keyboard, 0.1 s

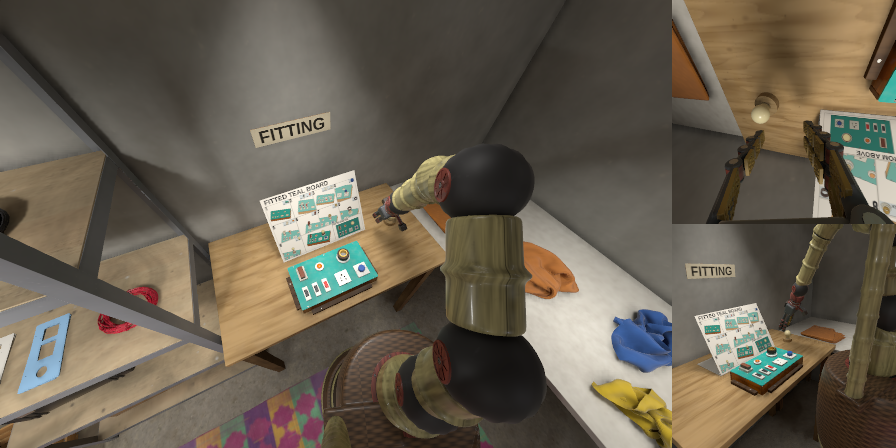R 215 771 628, 3 86 52, -88 26 -39, 63. Base. Camera 914, 0 80 60, 100 0 0

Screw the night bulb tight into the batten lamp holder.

> d13 r1 w12 i2 q2 l3
